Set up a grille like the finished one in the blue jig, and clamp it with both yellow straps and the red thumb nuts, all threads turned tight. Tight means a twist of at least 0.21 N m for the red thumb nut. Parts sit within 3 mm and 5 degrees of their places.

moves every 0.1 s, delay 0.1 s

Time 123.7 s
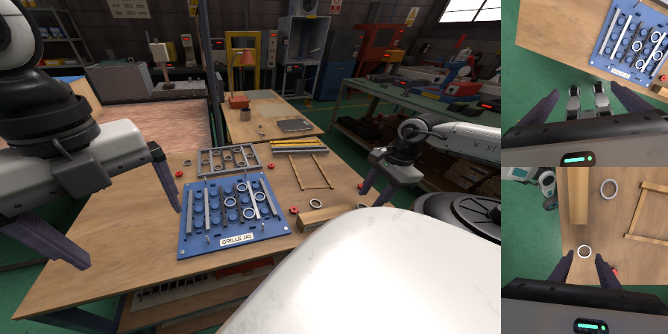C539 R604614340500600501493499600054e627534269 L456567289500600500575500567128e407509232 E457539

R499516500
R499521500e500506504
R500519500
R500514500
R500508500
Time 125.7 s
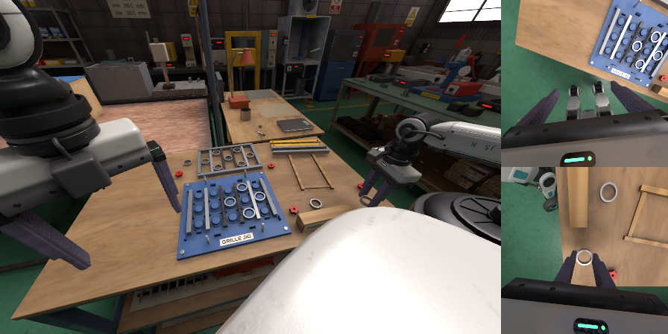C539 R601611340500600500493500600038e627534270 L456567289500600500575500567128e407509232 E457539

R449489494e496499525
R445498494500499498500e496501531
R444500494500498498500e493502538
R444501494500497499500e488504544
R444500494500498499500e484506548
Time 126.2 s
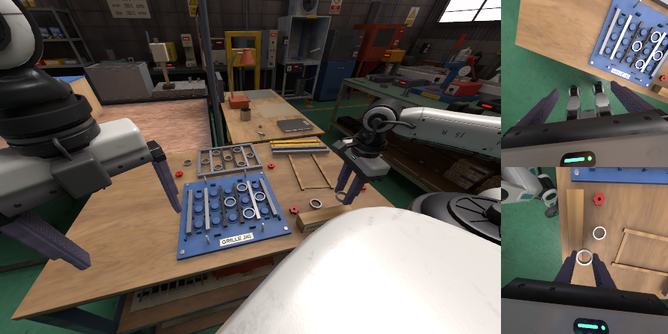C539 R575605337504600501490500600038e625533284 L456567289500600500575500567128e407509232 E457539

R445500494500498499500e477507552
R445500493500498499500e471512554
R444500494500498499500e463513555
R444500494500498498500
R444500494500498498500
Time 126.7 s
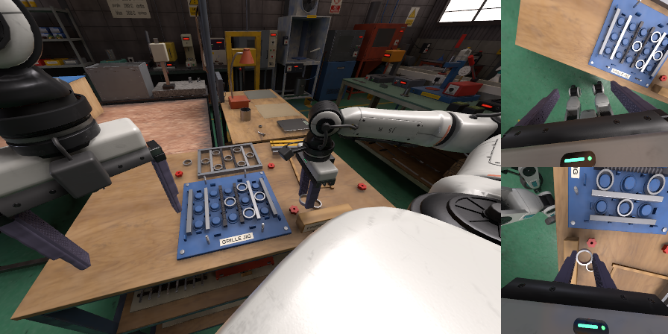C539 R544605334507600501486500599038e612538313 L456567289500600500575500567128e407509232 E457539

R444500494501498499500
R444500494501498499500
R445500493500498499500
R444500493500498499500
R444500494501497499500
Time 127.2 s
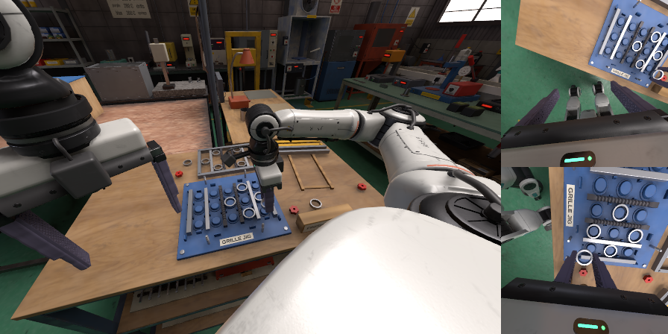C539 R514605332511599502483500598038e581545337 L456567289500600500575500567128e407509232 E457539

R444500494501497499500e438501512
R445501494e440491506
R448509494500499500500e448493502
R455518495
R472523497
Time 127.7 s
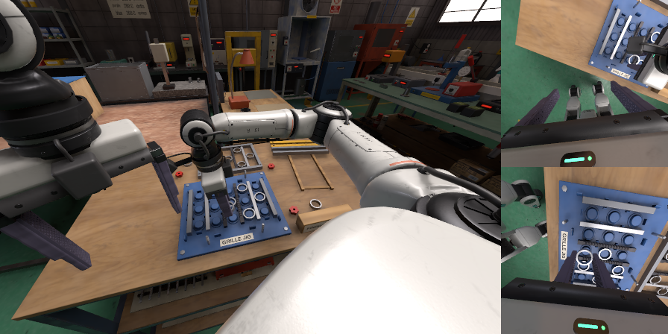C539 R482607329514599502479501598038e543545343 L456567289500600500575500567128e407509232 E457539

R488522499
R498516500
R500507500
hold
hold
